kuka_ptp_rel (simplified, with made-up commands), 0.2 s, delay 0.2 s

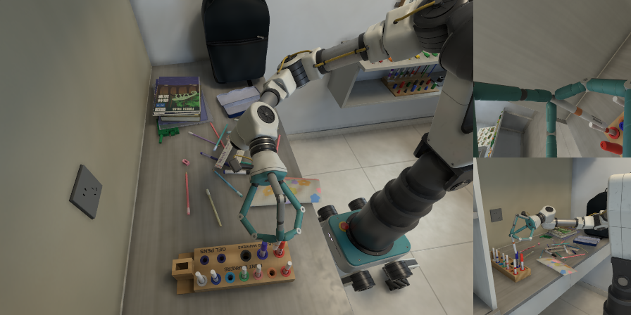R joints 47 38 -58 101 -65 37 -63, 521 134 228, 11 97 -23, 0 -23 -97, 7, tips 0 -7 167, 10 5 167, -10 5 168. Torso joints 308. Base. Camera 622 250 697, -12 -60 -79, -97 23 -3

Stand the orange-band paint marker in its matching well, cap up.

PTP_REL {A1 -1.56, A2 -0.66, A3 0.33, A4 -1.23, A5 0.50, A6 0.37, A7 -2.44}
GRIP(0.0)
SET_thumb({thumb_x 0.0, thumb_y 2.8, thumb_z -1.0})
SET_index({index_x 0.9, index_y -1.5, index_z 1.0})
